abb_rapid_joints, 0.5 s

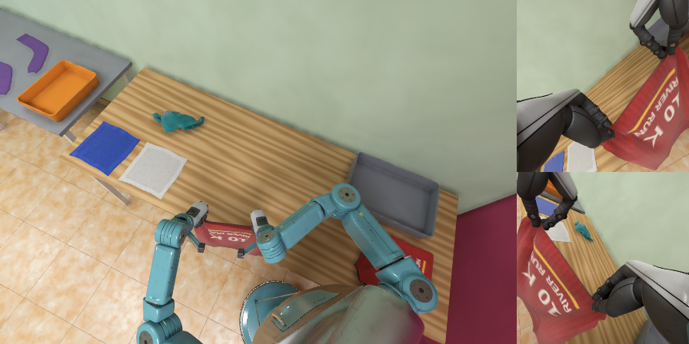R joints 84 6 -83 108 50 -115 110, 415 10 378, 1 0 -100, 94 -35 1, 0, tips 14 37 125, 22 50 126, 4 51 126. L joints 59 34 -38 94 67 -83 -8, 526 170 379, 0 0 -100, -66 75 0, 0, tips 16 -36 124, 21 -51 126, 7 -51 125. Torso joints 470. Base. Camera 243 175 1296, 35 -27 -90, -47 -88 8
T_ROB_R: MoveAbsJ [84.5,6.3,-82.7,107.6,49.7,-114.8,110.4], vmax, fine, tool0;
T_ROB_R: g_MoveTo 0.0;
T_ROB_R: Set_thumb [13.6,36.5,125.4];
T_ROB_R: Set_index [21.7,49.7,125.5];
T_ROB_R: Set_middle [3.6,51.4,125.6];
T_ROB_L: MoveAbsJ [58.5,34.3,-38.0,94.2,66.9,-83.5,-8.1], vmax, fine, tool0;
T_ROB_L: g_MoveTo 0.0;
T_ROB_L: Set_thumb [16.4,-36.2,124.2];
T_ROB_L: Set_index [20.6,-51.1,125.6];
T_ROB_L: Set_middle [7.2,-51.0,125.4];
Set_torso [469.9];
Set_base [0.0,0.0,0.0];

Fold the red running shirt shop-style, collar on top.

T_ROB_R: MoveAbsJ [91.9,-1.1,-89.4,104.4,61.3,-115.4,127.2], vmax, fine, tool0;
T_ROB_R: Set_thumb [18.4,70.2,109.8];
T_ROB_R: Set_index [18.3,28.2,114.6];
T_ROB_R: Set_middle [4.7,41.4,120.0];
T_ROB_L: MoveAbsJ [58.6,35.3,-37.2,92.5,72.6,-84.8,-17.2], vmax, fine, tool0;
T_ROB_L: Set_thumb [18.5,-64.4,111.6];
T_ROB_L: Set_index [19.3,-32.1,116.5];
T_ROB_L: Set_middle [5.2,-41.0,119.9];
